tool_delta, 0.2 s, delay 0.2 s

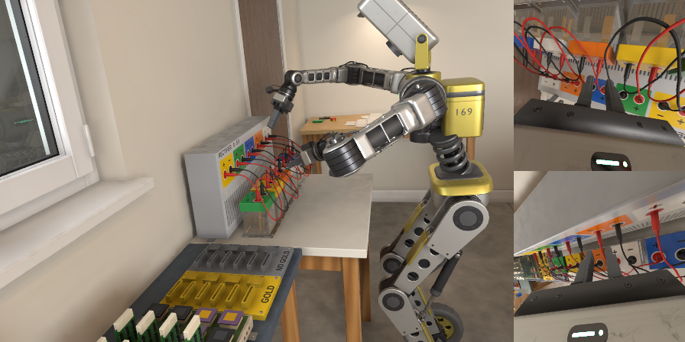R 26 299 1615, -52 82 -24, 26 42 87, 22. L 85 405 1397, -68 42 61, -67 0 -74, 22. Base. Camera 579, -3 29 96, 99 11 0

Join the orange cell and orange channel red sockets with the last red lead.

R500500441500500500500 L500500441 B500500500
